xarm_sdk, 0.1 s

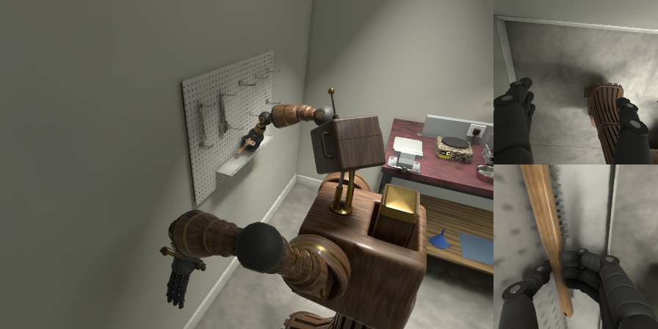R 673 -506 978, 44 1 -90, -90 -2 -44, 13, tips 0 -43 146, 23 -12 130, 0 -13 128, -23 -10 132. L 436 370 926, 0 0 -100, 0 -100 0, 126, tips 0 76 145, 23 -74 147, 0 -74 147, -23 -74 147. Camera -32 836 1750, 41 -76 -50, -88 -47 0
right.set_servo_cartesian([672.5, -505.8, 978.4, -154.0, -0.1, -88.7])
right.set_gripper_position(88)
right.move_thumb(0.0, -43.3, 146.1)
right.move_index(23.0, -11.5, 130.2)
right.move_middle(0.0, -12.5, 128.0)
right.move_ring(-23.0, -10.0, 131.5)
left.set_servo_cartesian([435.7, 369.6, 925.7, -180.0, 0.0, 0.0])
left.set_gripper_position(850)
left.move_thumb(0.0, 75.8, 144.9)
left.move_index(23.0, -74.1, 146.5)
left.move_middle(0.0, -74.1, 146.5)
left.move_ring(-23.0, -74.1, 146.5)

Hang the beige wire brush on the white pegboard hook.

right.set_servo_cartesian([669.2, -510.0, 986.7, -153.2, 0.6, -89.7])
right.set_gripper_position(0)
right.move_thumb(0.0, -22.6, 143.4)
right.move_index(23.0, -19.6, 124.6)
right.move_middle(0.0, -14.5, 126.5)
right.move_ring(-23.0, -20.1, 123.3)
left.set_servo_cartesian([436.1, 369.7, 925.3, -180.0, 0.0, -0.1])
